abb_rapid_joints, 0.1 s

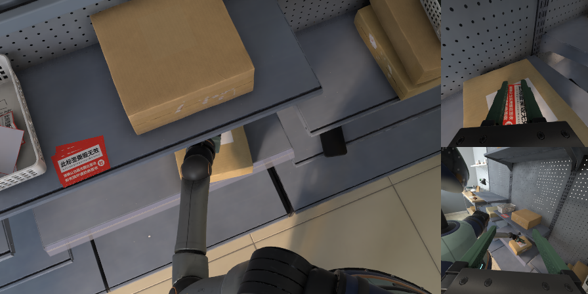R joints 70 28 -6 120 -63 83 4, 285 -64 682, -5 98 -21, 100 5 0, 80. L joints -19 24 22 90 -141 26 -12, 421 514 82, 80 22 -56, 26 -97 -1, 28. Torso joints 332. Camera 5 281 1245, 28 14 -95, 39 -92 -2
T_ROB_R: MoveAbsJ [70.0,28.5,-6.4,120.1,-63.3,83.0,3.5], vmax, fine, tool0;
T_ROB_R: g_MoveTo 80.0;
T_ROB_L: MoveAbsJ [-18.9,24.0,22.3,90.2,-141.0,26.1,-12.4], vmax, fine, tool0;
T_ROB_L: g_MoveTo 27.5;
Set_torso [331.5];

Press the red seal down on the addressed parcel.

T_ROB_R: MoveAbsJ [70.0,28.4,-6.6,120.0,-63.4,83.0,3.5], vmax, fine, tool0;
T_ROB_L: MoveAbsJ [-18.8,24.0,22.0,89.4,-140.9,25.9,-12.6], vmax, fine, tool0;
